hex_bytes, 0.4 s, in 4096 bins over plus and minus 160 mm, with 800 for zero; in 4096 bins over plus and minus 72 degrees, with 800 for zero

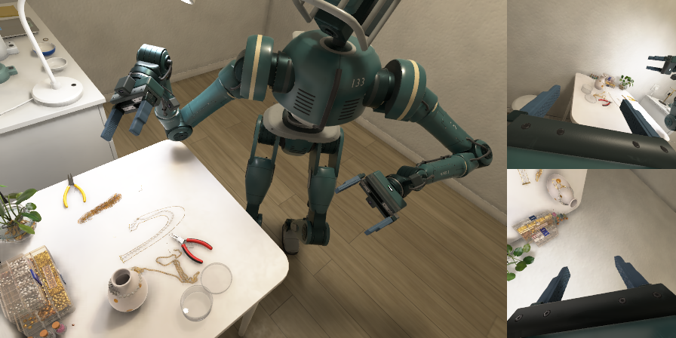R -220 447 480, -15 28 -95, 80 -53 -28, 82. L 327 577 422, -85 7 -51, -52 -19 84, 110. Camera 784, 10 74 67, 99 -13 0

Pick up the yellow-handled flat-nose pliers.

7793C98D897182E9D0412800800800800800800000
